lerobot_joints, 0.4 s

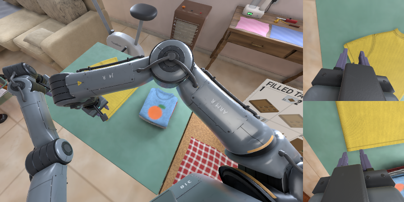R joints 105 -11 -107 70 -72 15 145, 504 121 887, 10 5 -99, 45 -89 0, 38. L joints 62 7 -2 45 -1 -94 23, 749 336 886, 21 11 -97, 46 -89 0, 37. Torso joints 299. Camera 214 -28 1411, 38 -20 -90, -46 -89 0
{"right_j1.pos": 105.2, "right_j2.pos": -10.6, "right_j3.pos": -107.1, "right_j4.pos": 70.1, "right_j5.pos": -72.2, "right_j6.pos": 15.3, "right_j7.pos": 145.2, "right_grip.pos": 41, "left_j1.pos": 62.2, "left_j2.pos": 7.2, "left_j3.pos": -2.0, "left_j4.pos": 44.8, "left_j5.pos": -0.8, "left_j6.pos": -94.5, "left_j7.pos": 23.0, "left_grip.pos": 39, "t1.pos": 299.1}

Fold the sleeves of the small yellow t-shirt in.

{"right_j1.pos": 101.4, "right_j2.pos": -12.4, "right_j3.pos": -109.2, "right_j4.pos": 66.8, "right_j5.pos": -70.5, "right_j6.pos": 13.9, "right_j7.pos": 144.2, "right_grip.pos": 41, "left_j1.pos": 61.3, "left_j2.pos": 7.0, "left_j3.pos": -2.0, "left_j4.pos": 40.9, "left_j5.pos": -0.8, "left_j6.pos": -89.6, "left_j7.pos": 22.7, "left_grip.pos": 39, "t1.pos": 299.1}
